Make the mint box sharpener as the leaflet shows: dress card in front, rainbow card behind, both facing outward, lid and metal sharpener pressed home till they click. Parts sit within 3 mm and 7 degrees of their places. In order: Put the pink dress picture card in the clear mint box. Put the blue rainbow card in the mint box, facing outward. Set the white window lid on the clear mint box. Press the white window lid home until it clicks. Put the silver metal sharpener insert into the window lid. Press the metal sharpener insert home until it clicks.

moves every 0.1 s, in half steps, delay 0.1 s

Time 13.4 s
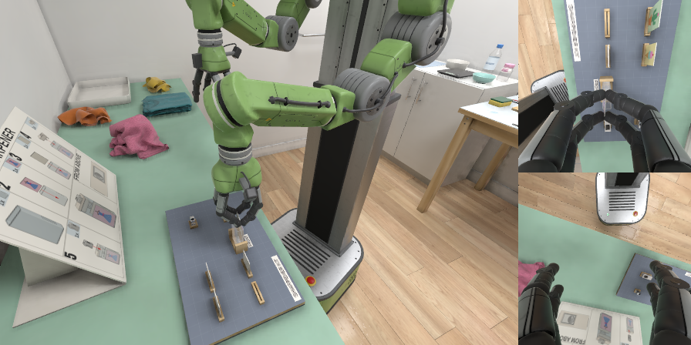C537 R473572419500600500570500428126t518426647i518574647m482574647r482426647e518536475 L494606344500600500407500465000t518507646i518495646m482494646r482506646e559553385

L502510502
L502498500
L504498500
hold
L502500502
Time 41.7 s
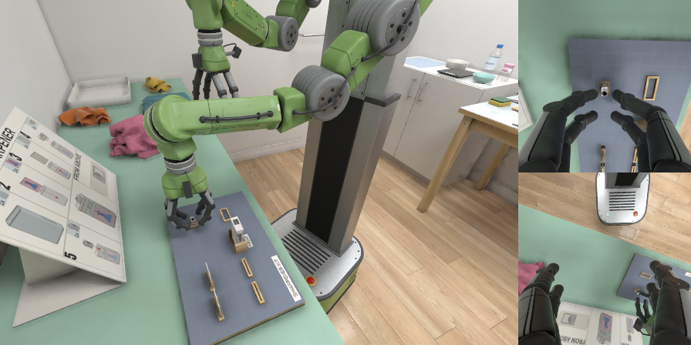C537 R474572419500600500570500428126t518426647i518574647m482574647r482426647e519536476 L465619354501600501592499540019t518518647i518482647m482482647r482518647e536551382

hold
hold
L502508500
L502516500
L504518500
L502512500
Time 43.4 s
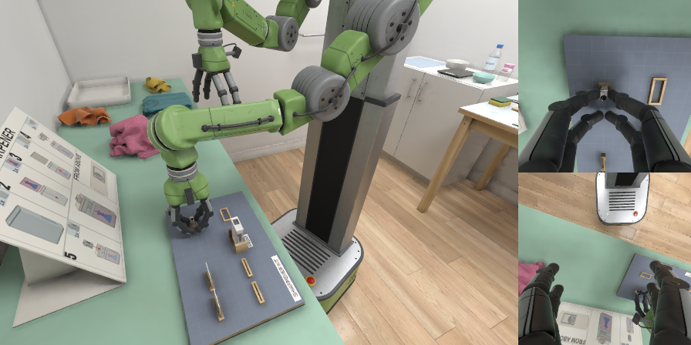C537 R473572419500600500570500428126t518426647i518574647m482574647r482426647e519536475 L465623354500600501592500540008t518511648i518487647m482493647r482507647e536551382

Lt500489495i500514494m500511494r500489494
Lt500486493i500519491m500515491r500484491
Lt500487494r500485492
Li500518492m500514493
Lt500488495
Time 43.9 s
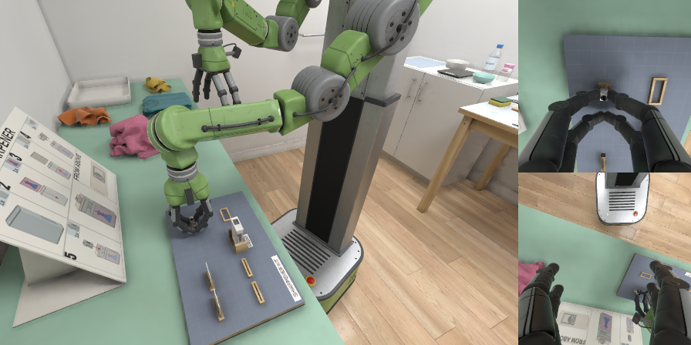C537 R473572419500600500570500428126t518426647i518574647m482574647r482426647e519536475 L465623354500600501592500540005t518509646i518488647m482494645r482505646e536551382

hold
hold
L502486500
L502472500
L502454500
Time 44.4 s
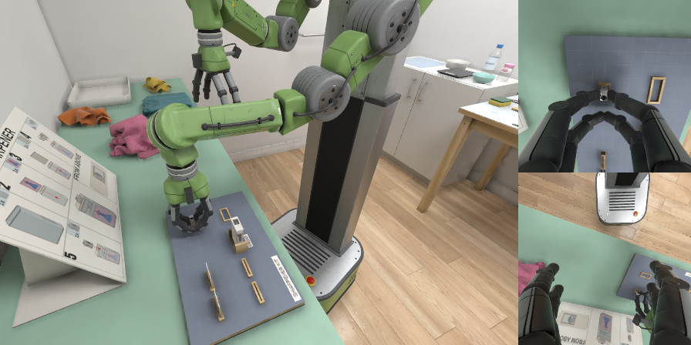C537 R473572419500600500570500428126t518426647i518574647m482574647r482426647e519536475 L465620354500600501592500540005t518509647i518488647m482494645r482505646e536551382

L508440499
L525434492
L544436481
L566448471
L581464464
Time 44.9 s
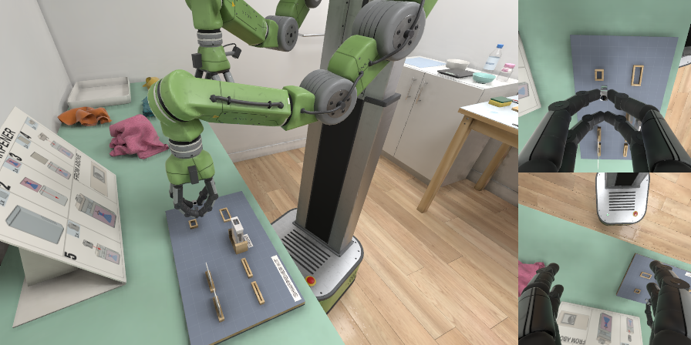C537 R473572419500600500570500428126t518426647i518574647m482574647r482426647e519536475 L473605350499600500592501540005t518509647i518488647m482494645r482505646e543554382

L589484461
L587498461
L573506470
L554508478
L531508488
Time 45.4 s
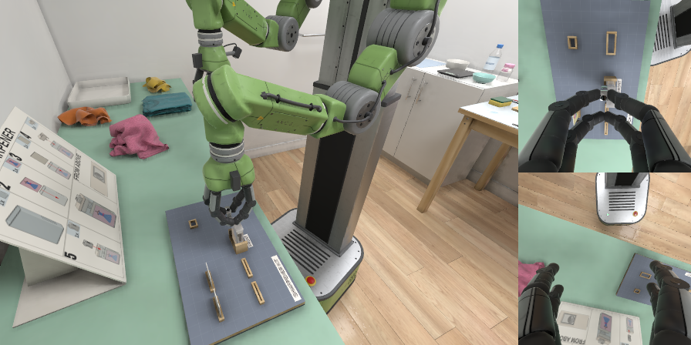C537 R474572419500600500570500428126t518426647i518574647m482574647r482426647e518536475 L492603341499600501592500540005t518509647i518488647m482494645r482505646e555559382

L512506495
hold
hold
hold
hold
L504502502
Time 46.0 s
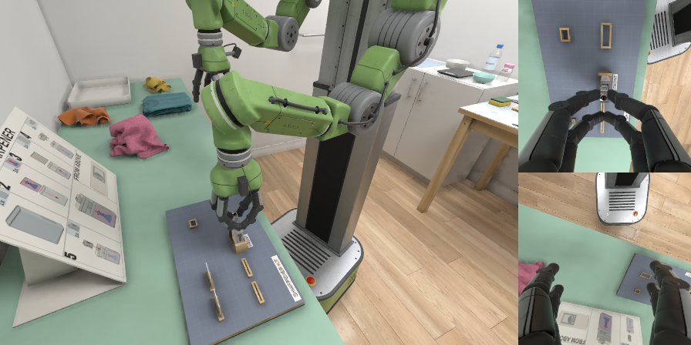C537 R474572419500600500570500428126t518426647i518574647m482574647r482426647e518536475 L494604341500600501592500540005t518509647i518488647m482494645r482505646e556560382

L504504502
L504506502
L502508500
L502510500
L502508502
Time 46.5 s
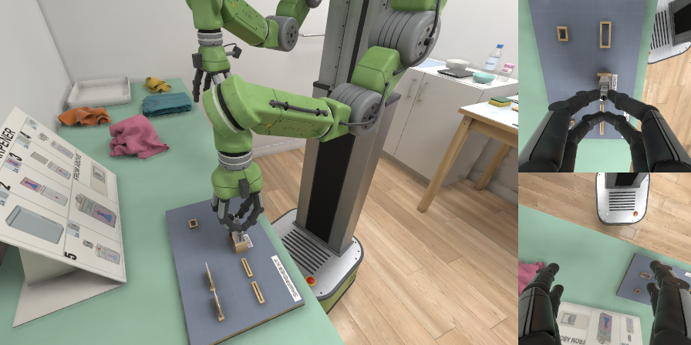C537 R474572419500600500570500428126t518426647i518574647m482574647r482426647e518536475 L494606341500600501592500540005t518509647i518488647m482494645r482505646e556560382

L502508502
L502508500
hold
hold
hold
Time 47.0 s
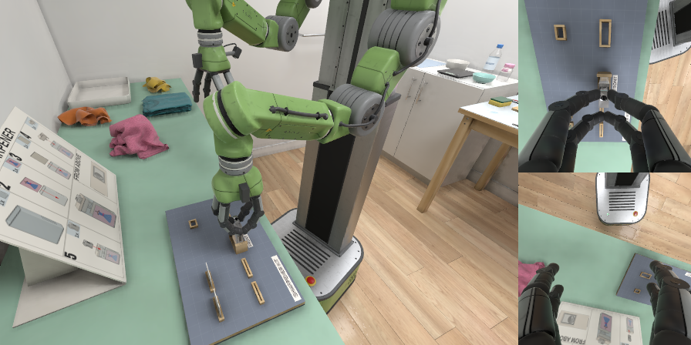C537 R474572419500600500570500428126t518426647i518574647m482574647r482426647e518536475 L494608341500600501592500540005t518509647i518488647m482494645r482505646e557561383

Lt500494498i500509497m500507497r500493497
Lt500499500i500501500m500501500r500499500
Lt500501500i500499500m500499500r500501500
Lt500501500i500498500m500499500r500502500
Lt500502499i500498499m500498499r500502499
Lt500503499i500498499m500497499r500502499
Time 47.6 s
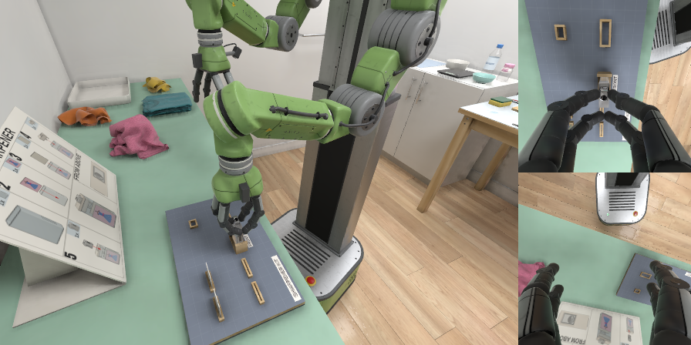C537 R474572419500600500570500428126t518426647i518574647m482574647r482426647e518536475 L494608341500600501592500540009t518511647i518486647m482492646r482507646e557561383

Lt500505499i500496499m500493500r500507500
Lt500504500i500497500m500493501r500507501
Li500499500r500506501
Li500501501m500497501
L502496502r500502500
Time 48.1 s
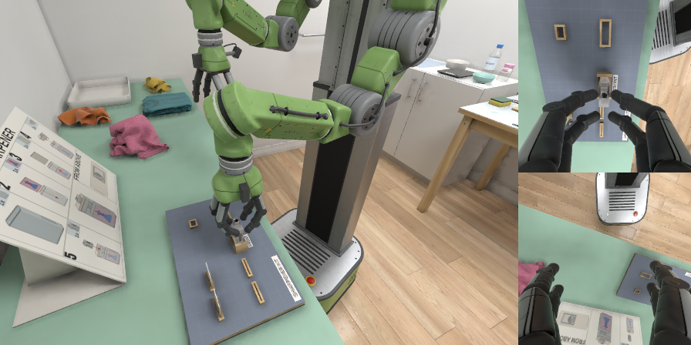C537 R474572419500600500570500428126t518426647i518574647m482574647r482426647e518536475 L494608341500600501592500540017t518516646i518483646m482485646r482514646e557561383

L500490502i500501500
L500486502r500501500
L500486502
L502488500t500495500i500505500m500505500r500496500
L502490500
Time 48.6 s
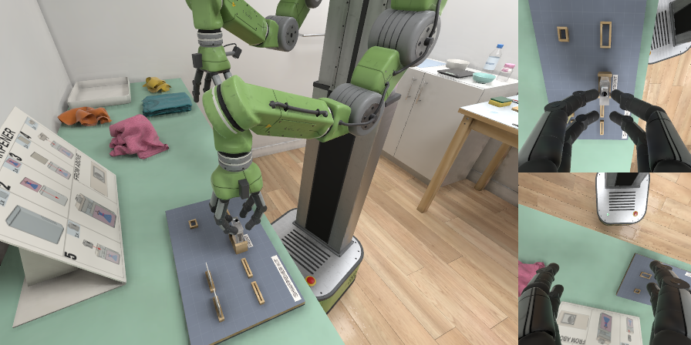C537 R474572419500600500570500428126t518426647i518574647m482574647r482426647e518536475 L494606341500600500592500540016t518516646i518484646m482485647r482516646e556560382

Lt500495500m500505500r500496500
Lt500495500i500505500m500505500r500496500
L502500502t500495500i500505500m500505500r500496500
L502502502t500495500i500505500m500505500r500496500
Lt500496500i500505500m500505500r500495500
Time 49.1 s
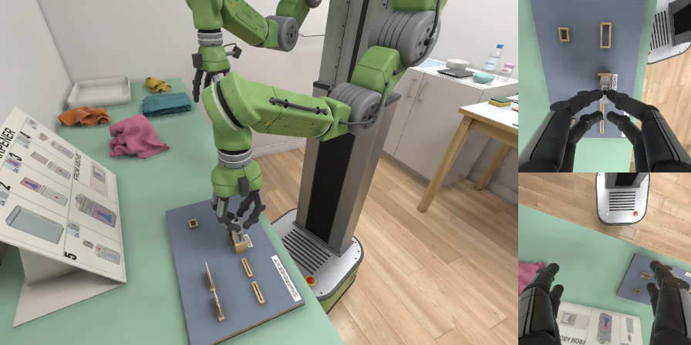C537 R474572419500600500570500428126t518426647i518574647m482574647r482426647e518536475 L494605341500600501592500540000t518508647i518491647m482492647r482510646e556560382

Lt500497500i500504500r500495500
Lt500498499i500503499m500503499r500498499
Lt500495498i500507497m500507497r500494498
Li500508497
L500502500t500495498i500507497r500494498
L500508500
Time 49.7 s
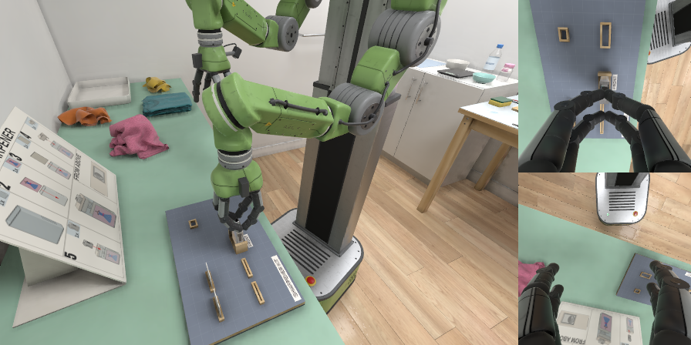C537 R474572419500600500570500428126t518426647i518574647m482574647r482426647e518536475 L494605341500600501592500540000t518506647i518493647m482495647r482507647e556560382

L502510500
L504510502
L504512502t500498499i500503499m500503499r500498499
L504516502
L506518502
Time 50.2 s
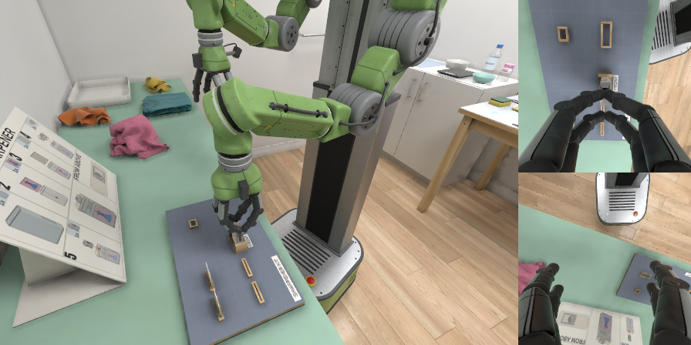C537 R474572419500600500570500428126t518426647i518574647m482574647r482426647e518536475 L493607341499600501592500540000t518505646i518493647m482495647r482508647e556560382

L506522502
hold
L506520502
hold
hold
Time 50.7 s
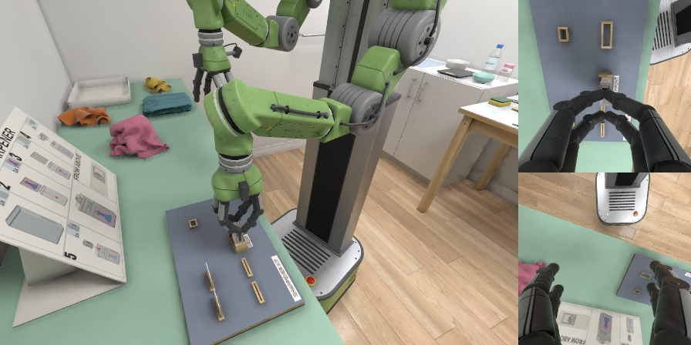C537 R474572419500600500570500428126t518426647i518574647m482574647r482426647e518536475 L493607341499600501592501540000t518505646i518493646m482495647r482508647e556560382

L506512502
L504504500
L502486500
L504466498t500498500m500503499r500498499
L510446495t500505501i500496500m500495500r500504500
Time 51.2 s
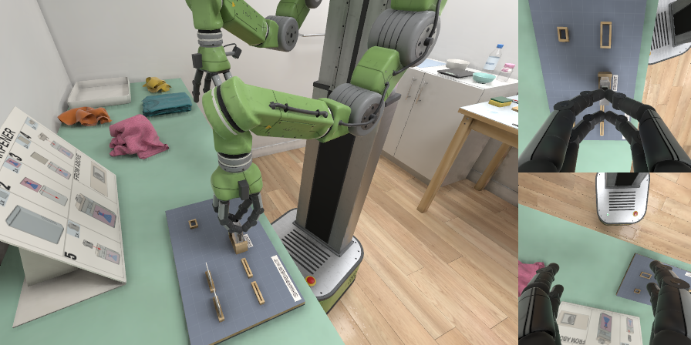C537 R473572418500600500570500428126t518426647i518574647m482574647r482426647e518536475 L494604340500600501592500540000t518506647i518493647m482495647r482508647e556560382

L521438490t500517500i500484500m500482500r500516500
L536436477t500524500i500475500m500474500r500524500
L551438466t500522499i500478499m500477499
L559444459i500486499
L564452457
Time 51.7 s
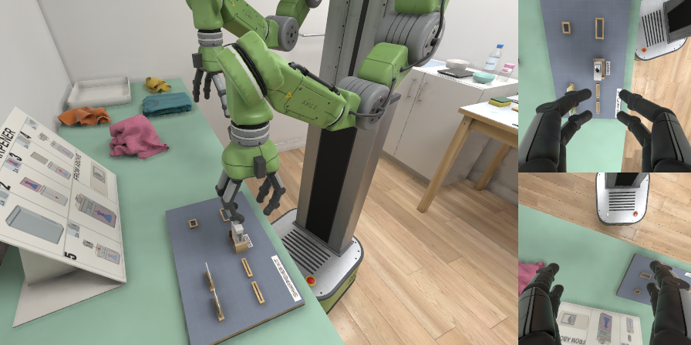C537 R474572419500600500570500428126t518426647i518574647m482574647r482426647e518536475 L503588334499600500592501540046t518532647i518470647m482470646r482531647e559554380

L561464459m500497500r500502500
L557474462
L542486471
L528496482
L515500491
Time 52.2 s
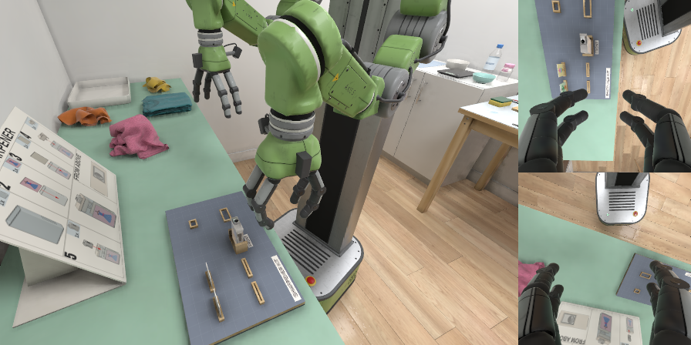C537 R474572419500600500570500428126t518426647i518574647m482574647r482426647e518536475 L516583325500600501592500540050t518533646i518467646m482467646r482532647e564548378

Le509472509
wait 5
Le507472511
hold
hold
L502498504
hold
